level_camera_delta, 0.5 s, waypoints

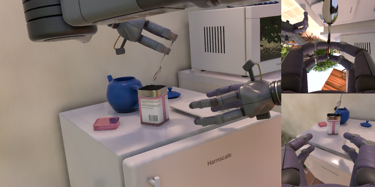R 156 253 830, -81 26 53, 55 0 84, 92, tips 22 -56 176, 22 56 176, -22 56 176, -22 -56 176. L 88 95 976, 84 51 17, -20 0 98, 0, tips 22 10 155, 22 -9 155, -22 -12 156, -22 12 157. Camera 1178, -2 23 97, 100 9 0

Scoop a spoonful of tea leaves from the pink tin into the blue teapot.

R500500500500500500499t500500500i500499500m500500500r500500500 L487541496504500480500t500499500i500503499m500509494r500490494
